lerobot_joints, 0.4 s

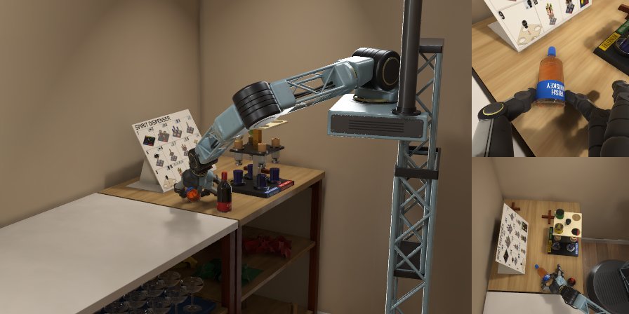R joints -58 96 -57 104 -92 -15 -66, 728 -58 36, 36 -61 -70, -87 -49 -2, 47, tips 0 -36 175, 30 116 164, 0 34 177, -30 117 164. Torso joints 707. Base. Camera -183 2366 827, 28 -93 -24, -96 -29 1
{"j1.pos": -57.5, "j2.pos": 95.8, "j3.pos": -56.7, "j4.pos": 104.3, "j5.pos": -92.4, "j6.pos": -15.2, "j7.pos": -66.3, "grip.pos": 31, "thumb_x.pos": 0.0, "thumb_y.pos": -36.1, "thumb_z.pos": 175.1, "index_x.pos": 30.3, "index_y.pos": 115.5, "index_z.pos": 164.3, "middle_x.pos": 0.0, "middle_y.pos": 33.7, "middle_z.pos": 177.3, "ring_x.pos": -30.3, "ring_y.pos": 116.6, "ring_z.pos": 163.6, "t1.pos": 707.1, "forward.pos": 0.0, "left.pos": 0.0, "turn_left.pos": 0.0}

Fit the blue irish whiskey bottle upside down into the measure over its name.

{"j1.pos": -60.3, "j2.pos": 90.4, "j3.pos": -63.3, "j4.pos": 110.0, "j5.pos": -96.1, "j6.pos": -20.8, "j7.pos": -45.3, "grip.pos": 21, "thumb_x.pos": 0.0, "thumb_y.pos": -2.9, "thumb_z.pos": 163.5, "index_x.pos": 30.3, "index_y.pos": 103.2, "index_z.pos": 172.6, "middle_x.pos": 0.0, "middle_y.pos": -14.4, "middle_z.pos": 155.4, "ring_x.pos": -30.3, "ring_y.pos": 103.8, "ring_z.pos": 172.1, "t1.pos": 707.6, "forward.pos": 0.0, "left.pos": 0.0, "turn_left.pos": 0.0}
